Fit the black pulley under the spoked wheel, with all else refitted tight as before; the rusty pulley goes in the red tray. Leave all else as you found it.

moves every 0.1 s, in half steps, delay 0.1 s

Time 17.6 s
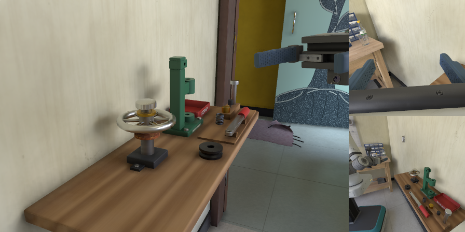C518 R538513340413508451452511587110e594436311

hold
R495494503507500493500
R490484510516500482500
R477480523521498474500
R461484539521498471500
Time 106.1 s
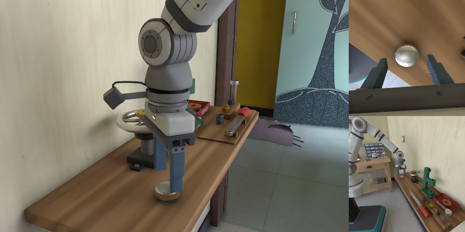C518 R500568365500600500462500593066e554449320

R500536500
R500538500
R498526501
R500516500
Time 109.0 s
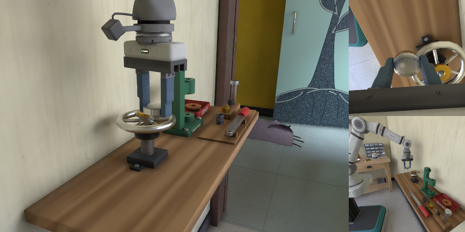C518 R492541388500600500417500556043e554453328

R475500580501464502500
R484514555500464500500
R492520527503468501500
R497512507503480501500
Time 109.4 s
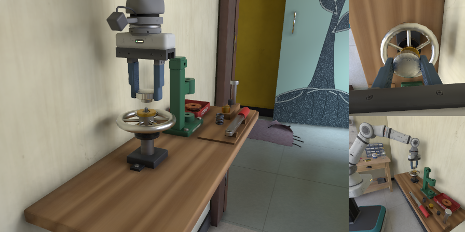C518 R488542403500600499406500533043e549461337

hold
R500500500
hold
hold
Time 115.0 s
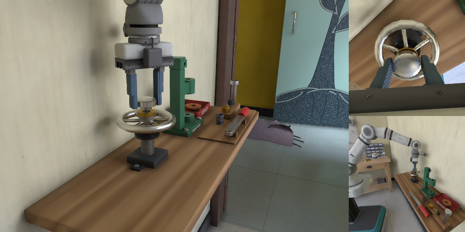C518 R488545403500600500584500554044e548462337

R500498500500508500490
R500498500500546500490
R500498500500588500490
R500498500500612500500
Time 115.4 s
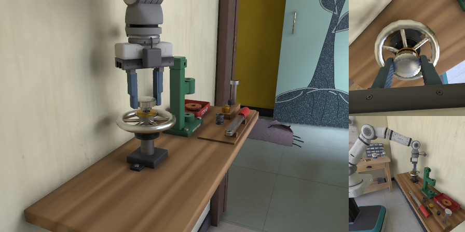C518 R488545403500600500594500534043e548462337

R500498500499616498500
R500498500497616499500
R500500500497616499500
R500500500497616499500
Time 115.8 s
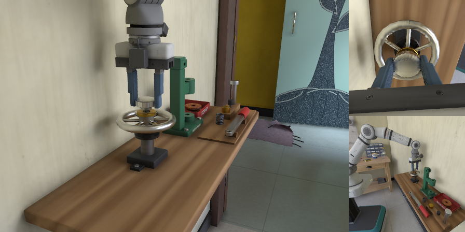C518 R488545403500600500588500453043e548461337

R500500500499616498500
R500500500497616499500
R500500500497616499500
R500500500496614498500
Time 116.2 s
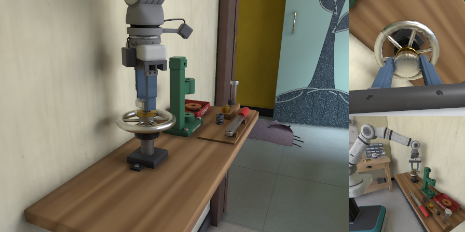C518 R488545403499600501524501403043e549461337

R500500500494614499500
R500500500496616501500
R500500500496616501500
R500500500496616501500
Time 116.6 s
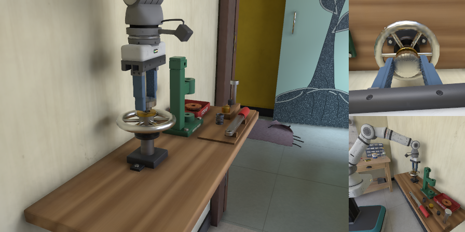C518 R488545403500600501445501417043e548461337

R500500500497616502500
R498500501497616502500
R500500500497616502500
R500500500498616501500
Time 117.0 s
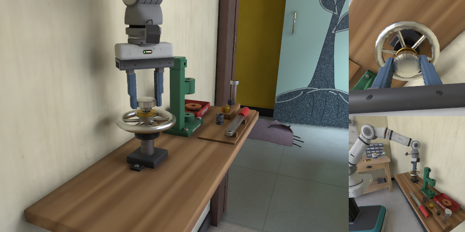C518 R488546403501600500401501485043e548462337

R501500502498616501500
R501500502498616501500
R501500502498616501500
R501500502500616500500
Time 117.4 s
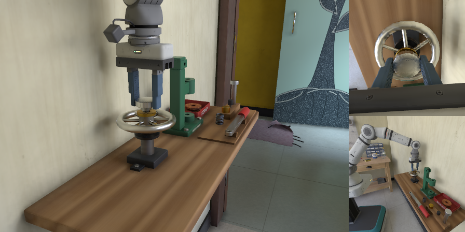C518 R488546403500600500423500563043e548462337

R501500502500608500500
R501500502500570500500
hold
hold
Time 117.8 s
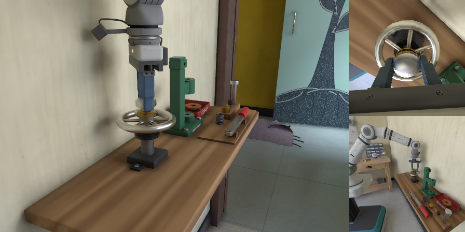C518 R488546403500600500474499597043e548461337

hold
R501500502500500500510
R501500502500500500509
hold
hold
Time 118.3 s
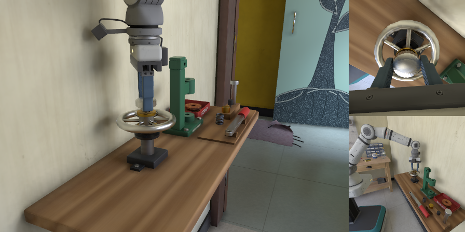C518 R488546403500600501475499597052e548461337

R501500497500474500500
R501500497500430500500
R500500500500396500500
R500498500500386500500
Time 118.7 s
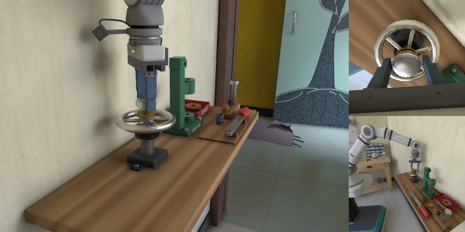C518 R488546403500600500445500584052e548462337

R500498500501386502500
R500498500501384502500
R500500500503384501500
R500500500503384501500
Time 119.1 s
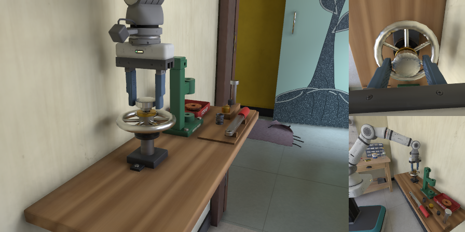C518 R488545403500600500401500516052e548462337

R502500499500384500500
R502498499500384500500
R500500500501384502500
R500500500501384502500
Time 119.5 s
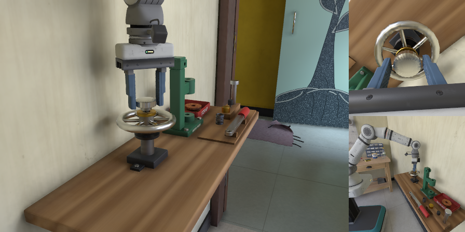C518 R488546403500600500422500437052e548462337

R500500500503386501500
R500500500503386501500
R501498497503384501500
R502498499500384500500
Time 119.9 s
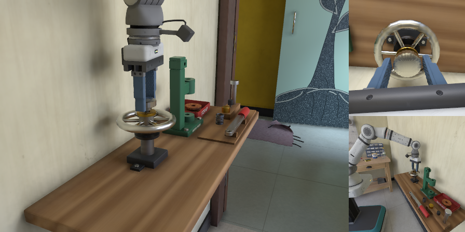C518 R488546403500600500494500400052e548461337

R500500500500384500500
R498500501501384502500
R500498500501384502500
R502498499503386501500
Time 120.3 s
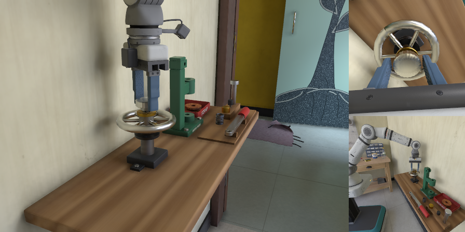C518 R488546403500600500571500429052e548462338

R500500500503386501500
R500500500501384502500
R500500500501384502500
R500500500501384502500
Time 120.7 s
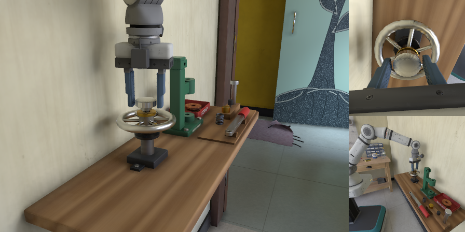C518 R488546403500600500600500505052e548462337

R500498500500410500500
R500498500500454500500
hold
hold
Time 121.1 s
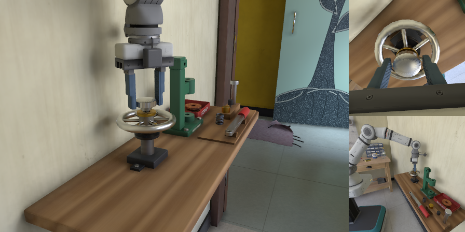C518 R488546403500600500584500554052e548462338

R502500499500500500460
R500500500500500500460
R500500500500500500460
R500498500500500500490
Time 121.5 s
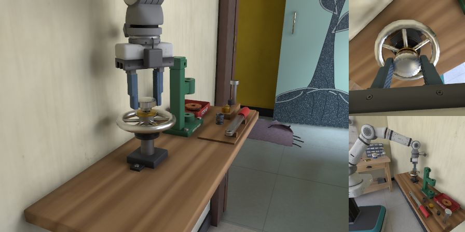C518 R488546403500600500584500554043e548462338

R500498500500526500490
R500500500500570500490
R500500500499602498500
R500500500499614498500
